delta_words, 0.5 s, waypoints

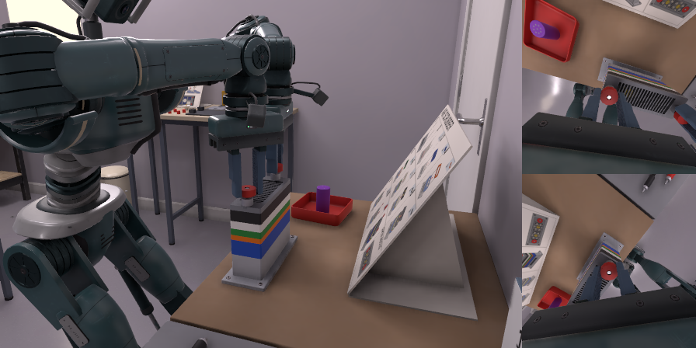R -25 221 633, 0 100 0, -90 0 -43, 27. L 25 221 771, 0 100 1, -29 1 -96, 29. Base. Camera 393, 0 30 95, 100 1 0

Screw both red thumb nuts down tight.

R down 1 away 2 cw 17 open 14 L right 1 near 2 cw 17 open 14 B500500500
